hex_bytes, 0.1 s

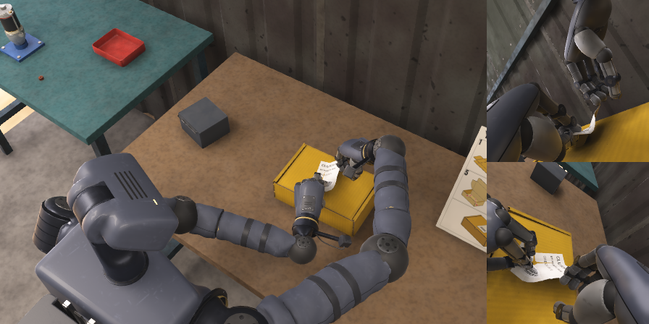R 165 1241 971, -3 100 6, -54 -7 84, 24, tips 15 28 124, 21 66 126, 4 67 126, -13 67 122, -28 69 109. L 93 1262 950, 24 56 79, -5 82 -57, 0, tips 15 -40 122, 23 -47 125, 6 -47 123, -10 -42 56, -22 -42 51. Base. Camera 1370, -7 77 64, 100 9 0

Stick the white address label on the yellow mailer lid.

800800800800800800C048008008008008008008008008008008008008008008007FF8057FB8057A17B3FFF800800800800800800800800800800800800800800800800800800
